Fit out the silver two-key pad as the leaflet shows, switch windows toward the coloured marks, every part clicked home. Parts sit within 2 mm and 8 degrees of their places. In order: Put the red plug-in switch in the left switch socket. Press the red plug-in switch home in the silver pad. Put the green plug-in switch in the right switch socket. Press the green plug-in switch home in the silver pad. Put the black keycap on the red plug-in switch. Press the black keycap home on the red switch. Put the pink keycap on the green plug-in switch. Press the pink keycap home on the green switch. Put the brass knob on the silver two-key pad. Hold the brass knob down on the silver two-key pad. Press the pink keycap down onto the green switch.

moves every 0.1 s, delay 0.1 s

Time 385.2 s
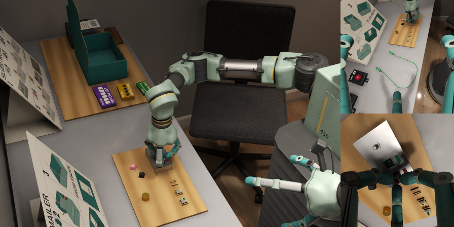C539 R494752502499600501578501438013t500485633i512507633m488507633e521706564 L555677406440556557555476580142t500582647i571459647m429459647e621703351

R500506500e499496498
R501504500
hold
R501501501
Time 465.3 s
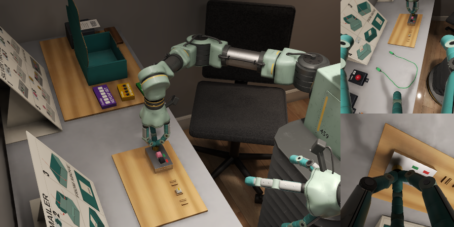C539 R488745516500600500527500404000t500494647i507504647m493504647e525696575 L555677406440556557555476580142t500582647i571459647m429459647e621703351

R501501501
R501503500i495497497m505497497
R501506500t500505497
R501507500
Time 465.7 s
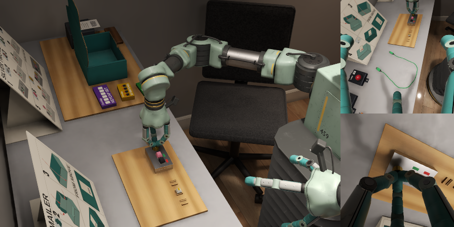C539 R488746516500600500527500404000t500494647i507505647m493505647e525697575 L555677406440556557555476580142t500582647i571459647m429459647e621703351

R501509500t500517489i480488485m520488485
R501512500t500529479i467480468m534480468
R501514500t500535472i461477457m539477457
R502516500i462477458
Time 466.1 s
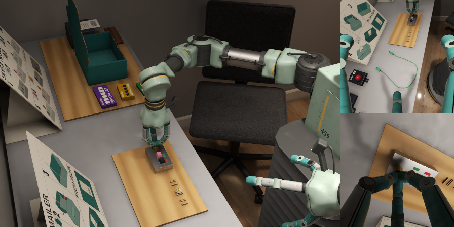C539 R488746516499600500527500404000t500496646i505504645m495504646e525697575 L555677406440556557555477580142t500582647i571459647m429459647e620703351

R502517500
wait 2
R502519499
R502521499
R502523499
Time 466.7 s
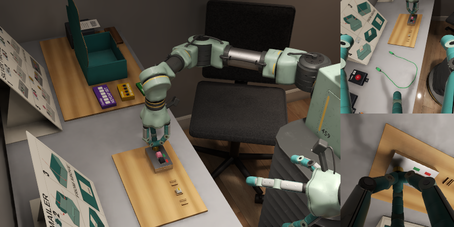C539 R488746516498600500527500404000t500496645i505504645m495504646e525697575 L555677405440556557555477580142t500582647i571459647m429459647e620703351

R502524500
R502525500
hold
hold
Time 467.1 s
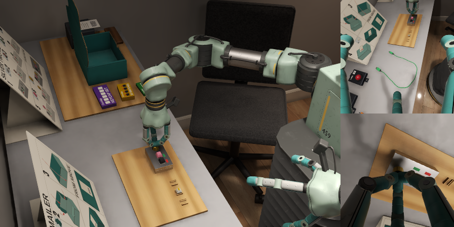C539 R488746516498600500527500404000t500496645i505504645m495504645e525698575 L555677405440556557555477580142t500582647i571459647m429459647e620703351

R498501501500500500500
hold
hold
hold
hold
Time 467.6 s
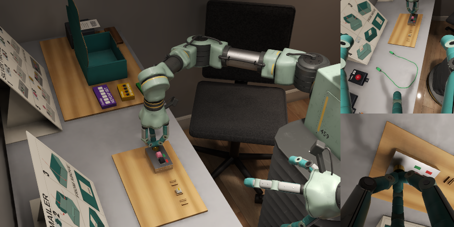C539 R487746516498600500527500404000t500496645i505504645m495504646e525697575 L554677405440556557555476580142t500582647i571459647m429459647e621703351

R502500501t500530477i465478463m535478463
R502500501500500499500t500513489i481487482m519487482
R502499501t500489499i505501498m495501498
Rt500479501i516508501m484508501
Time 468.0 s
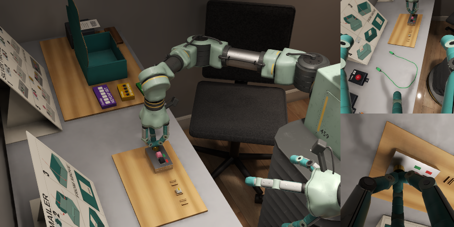C539 R487746516499600500527500404000t500495645i505504645m495504645e525697575 L555677405440556557555476580142t500582647i571459647m429459647e621703351

R502498501i516509502m484509502
hold
R502498500500500499500
hold
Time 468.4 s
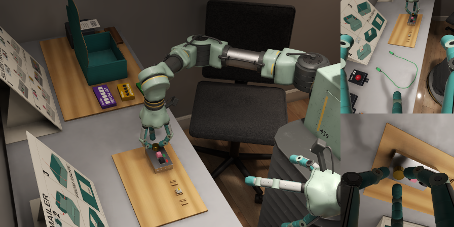C539 R487746516499600500527500404032t500475646i521512646m479512646e525697576 L555677406440556557555476580142t500582647i571459647m429459647e621703351

hold
hold
R502504501
R502508501
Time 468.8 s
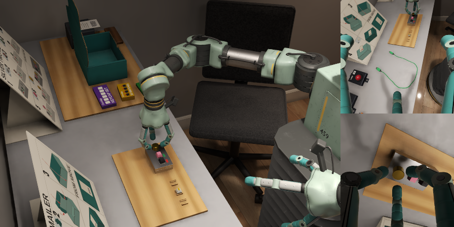C539 R488746516500600500527500404034t500475646i522512646m478512646e525697575 L555677406440556557555476580142t500582647i571459647m429459647e621703351

R501510501
R500508500
R501505500
hold
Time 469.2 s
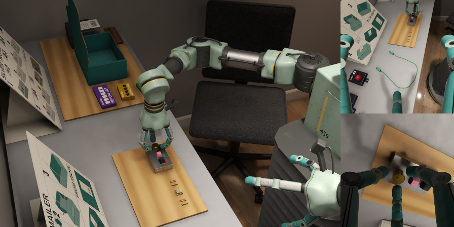C539 R488749516500600500527500404034t500475646i522512646m478512646e525699576 L555677406440556557555476580142t500582647i571459647m429459647e621703351

hold
hold
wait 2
R501497500t500505500i496498500m504498500
R501496499
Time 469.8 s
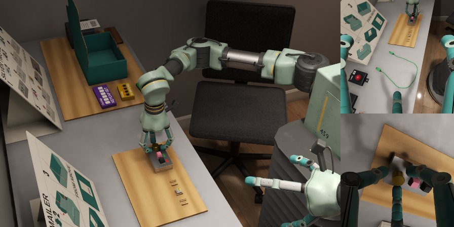C539 R488750516500600500527500404033t500476647i521512646m479512647e525699576 L555677406440556557555476580142t500582647i571459647m429459647e621703351

Rt500505500i496498500m504498500
Rt500505500i496498500m504498500
Rt500505500i496498500m504498500
Rt500505500i496498500m504498500
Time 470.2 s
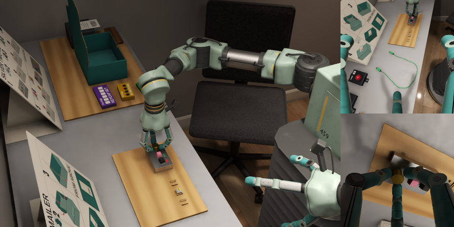C539 R488749516500600500527500404021t500482647i517510647m484509647e525699575 L555677406440556557555476580142t500582647i571459647m429459647e621703351

Rt500500499i496498500m504498500
Rt500499500i501500500m502499500
Rt500504498i495497497m504497497
Rt500509497i491495495m508495495
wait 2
R501497500500498500500
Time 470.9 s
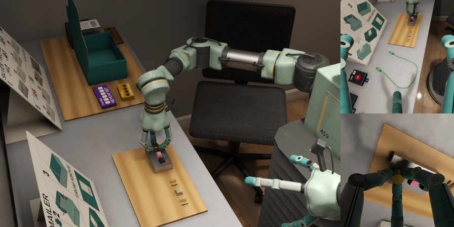C539 R488749516500600500527500404017t500484646i515509646m486508646e525699575 L554677406440556557555476580142t500582647i571459647m429459647e621703351

R501497500500495500500
R501496500500490500500
R501496500499485500500
R501496500499481501500
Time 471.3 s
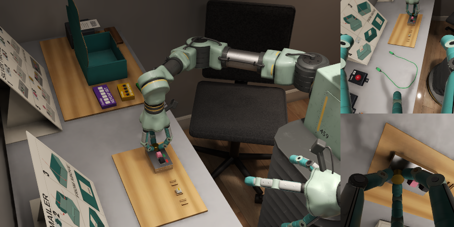C539 R488749516500600500534500406017t500484647i515509646m486508646e525698575 L554677406440556557555476580142t500582647i571459647m429459647e621703351

R501496500500480501500
R501496500500481501500i493493496m508497496
R501496500500483500500
R502496500500488500500i495492496m510498496
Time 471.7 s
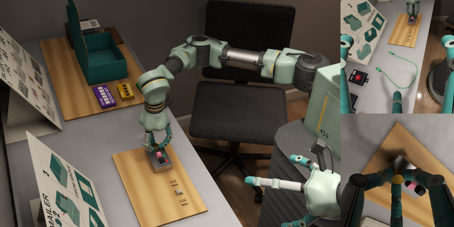C539 R488749516500600500555500417017t500484647i513510646m484507646e525697576 L554677406440556557555476580142t500582647i571459647m429459647e621703351

hold
hold
Ri496492497m511500496
hold
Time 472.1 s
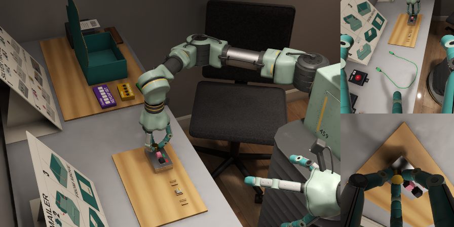C539 R488749516500600500561500421017t500484647i513509646m484507646e525696576 L554677406440556557555476580142t500582647i571459647m429459647e621703351

R501497500500501500500
R501497500500508500500
R502497500500515500500
R502497500500521500500
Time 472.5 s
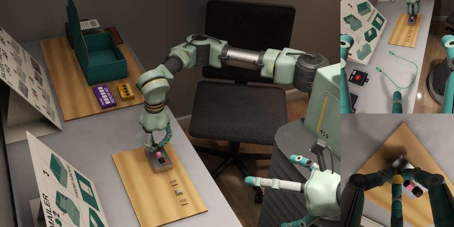C539 R488749516500600500557500418017t500484647i514508646m485508646e525697576 L554677406440556557555476580142t500582647i571459647m429459647e621703351

R502497500500522500500
R501497500500523500500
R501497500500523500500i493496497m508496496
R502497500500523500500i491497496m507495496
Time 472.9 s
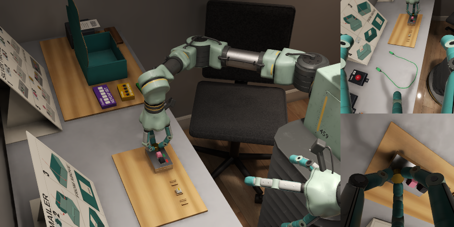C539 R488749516500600500533500406017t500484647i517506646m487510646e525698575 L554677406440556557555476580142t500582647i571459647m429459647e621703351

R502497500500521500500i490498496m505493496
R502497500500515500500
Ri489500496m504492497
hold
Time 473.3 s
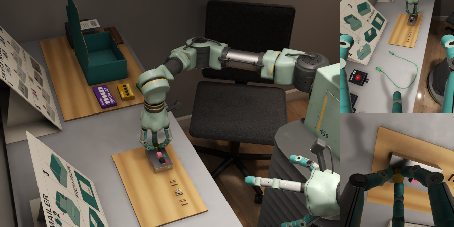C539 R488749516500600500511500401018t500484647i517505646m488511646e525699575 L554677406440556557555476580142t500582647i571459647m429459647e621703351

Ri489501496m505491496
hold
Ri489502496 Lt500499500
Lt500482507i493504504m507504504
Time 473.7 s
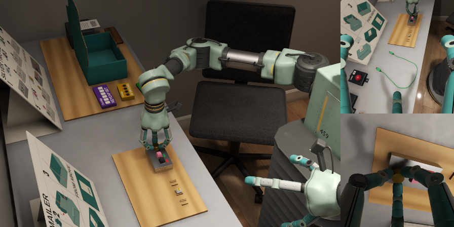C539 R488749516500600500510500401017t500484647i517506646m486508646e525699575 L554677406440556557555476580142t500582647i571459647m429459647e621703351

Lt500450510i473513509m526515510
Lt500420502i453523510m545527510
Lt500407479i453522506m544526506
Ri488502496 Li469515501m530518501
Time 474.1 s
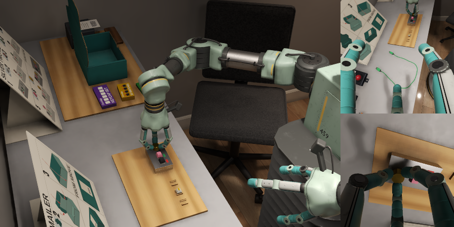C539 R488749516500600500510500401017t500484647i516506647m486508646e525699575 L554677406440556557555476580061t500519656i541474657m458476657e621703351

Lt500467482
Lt500489491i491505498m509505498
Lt500500499i493505496m508505496
Lt500514509i492507485m509505485
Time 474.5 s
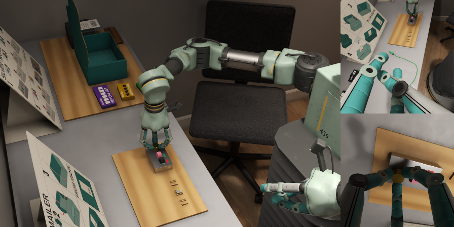C539 R488748516500600500510500401017t500484647i516507647m486508646e525699575 L554677406440556557555476580034t500469632i517485656m481490656e621703351

Lt500526515i496506468m506503467
Lt500522511i505501459m497497459
Lt500520508i508497468m492495468
Lt500516507
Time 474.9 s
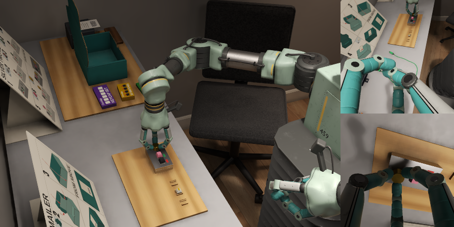C539 R488748516500600500510500401017t500484647i516507647m485507646e525699575 L554677406440556557555476580014t500486642i514494622m486494622e621703351

Lt500507502i503497497m497497496
Lt500503500i501499498m499499498
Rt500505497i492499497m505496497 L500500502t500502500
R500498499t500502499i497500499m502499499 L496505509m500500498
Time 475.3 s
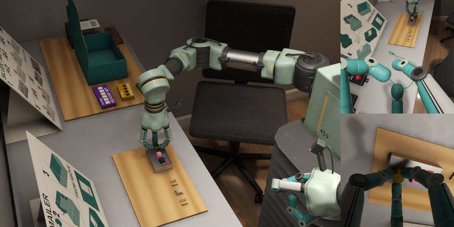C539 R488748516500600500510500401017t500484647i516508647m485507646e525699575 L554677406440556557555476580010t500499646i516490610m484491610e621703351

R500499499t500499500i501500500m499500500 L489512519500500499500i500500499
Rt500498500i502501500m498501500 L483518529501499497500
R501500500500499501500t500497500i502502500m497502500 L478522536502498496500
R501500501500495500500t500497500i503503500m497502500 L474526542503497494500
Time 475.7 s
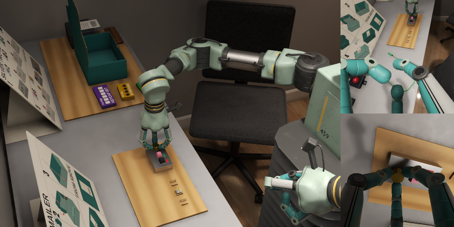C539 R488748516500600500510500401022t500481647i518508647m484508646e525699575 L550682412441557557554475580009t500500647i516491609m484491608e614706354

R502500501500491500500 L472529545504496491500e459517524
R502500501500488500500t500498500i501501500m499501500 L471530547506495489500
R502501501500487500500i500501500m499501500 L470530548506494487500
R502501501500486500500 L470529548507493486500
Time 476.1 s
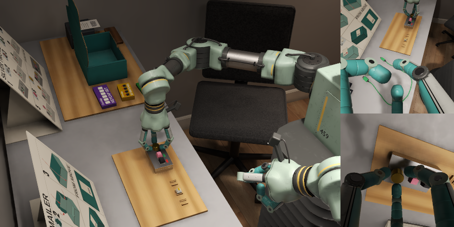C539 R488749516500600500521500402027t500478647i520510647m481510646e525699576 L540692428445560558546465581009t500500647i516491609m484491608e600711362

R502500500500487500500i499501500 L469529547507493484500
R501499500500491500500 L470529546508492483500
L470529546508492483500e464516540
R501499500 L470529547508492482500
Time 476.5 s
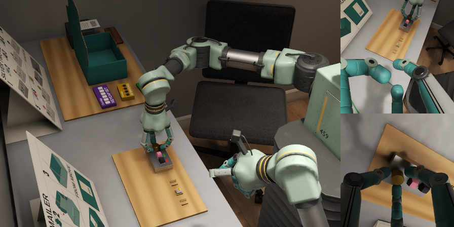C539 R488749516500600500534500406028t500478647i519511647m481510646e525698576 L529703445452565559531450581009t500500647i516491609m484491608e587715374

L470530547509492482500
Rm500501501 L470530546509492482500
L470530546509491482500
Rm500501500 L470529546508492482500e477515548
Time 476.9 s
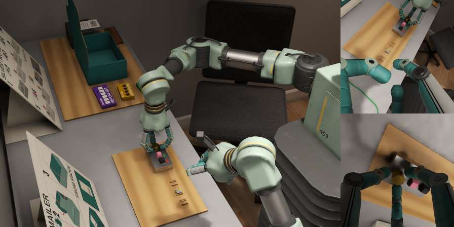C539 R488750516500600500535500406028t500478647i519511647m481511647e525699576 L518714462462569562510437577009t500500647i516491609m484491608e576721390

L470530547508492483500e479514550
L471529547507493484500e481512551
L471530547507493486500e484511550
L472530547506494488500e486509551
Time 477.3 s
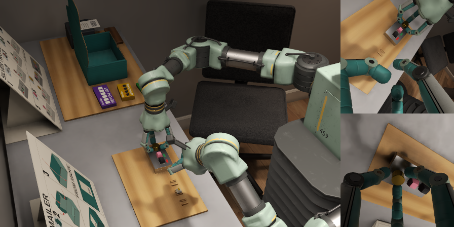C539 R488750516500600500534500406028t500478647i519511647m481511647e525698576 L507725478471570565489430570009t500500647i516491609m484491608e569725407

R502498499 L473530546505495490500
L476527545503496494500e489498543
L478526542e490493536
L482521536e492491529
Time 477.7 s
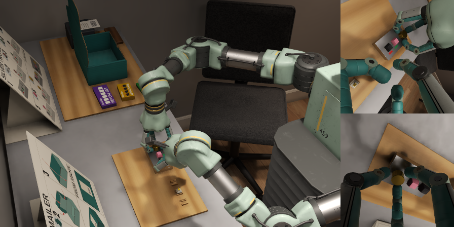C539 R488750516500600500534500406028t500478647i519511647m481511647e525698576 L497736495476570567477428566009t500500647i516491609m484491608e565725423

L486517530e494493527
L490512523e496495523
L494509517e496495518
L497505510500500500500
